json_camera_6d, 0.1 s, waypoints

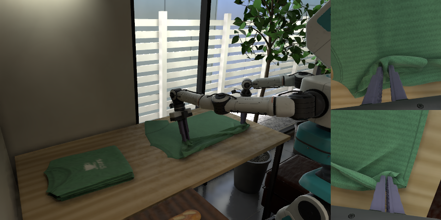R 513 80 1509, 2 94 34, 78 -23 58, 4. L 117 163 1293, 21 97 10, 78 -23 58, 15. Base. Camera 658, 0 -93 -36
{"right": {"position": [0.513, 0.080, 1.509], "rotation": [-0.620, -0.256, 0.742, 0.784, -0.229, 0.576], "gripper": 0.004}, "left": {"position": [0.117, 0.163, 1.293], "rotation": [-0.584, 0.045, 0.810, 0.784, -0.226, 0.578], "gripper": 0.015}, "base": [0.000, 0.000, 0.000]}

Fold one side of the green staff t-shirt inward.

{"right": {"position": [0.513, 0.080, 1.509], "rotation": [-0.620, -0.257, 0.742, 0.784, -0.229, 0.576], "gripper": 0.001}, "left": {"position": [0.117, 0.162, 1.293], "rotation": [-0.584, 0.045, 0.811, 0.784, -0.226, 0.578], "gripper": 0.030}, "base": [0.000, 0.000, 0.000]}
